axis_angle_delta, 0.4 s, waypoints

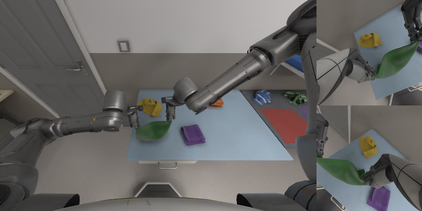R 483 -65 1000, -36 3 -93, 92 19 -35, 0, tips 17 42 136, 26 53 135, 7 54 136, -11 52 132. L 442 121 991, -31 -13 -94, -94 -6 32, 0, tips 17 -40 136, 28 -54 136, 7 -53 135, -11 -51 132. Base. Head 0 48. Camera 135 0 1498, 67 0 -75, 0 -100 0

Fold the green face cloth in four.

right position: -1.7 -3.2 4.0; rotation: -0.26 -0.10 -0.96 4.9; thumb: 0.3 2.5 -1.0; index: -0.4 -1.2 -0.6; middle: -0.1 -0.8 -0.4; ring: 0.0 0.0 0.0
left position: 1.0 -0.1 4.7; rotation: 0.21 0.21 -0.95 5.8; thumb: 0.3 -2.7 -1.0; index: -0.6 1.4 -0.6; middle: -0.1 0.6 -0.3; ring: 0.0 0.0 0.0
base: 0.0 0.0 0.0
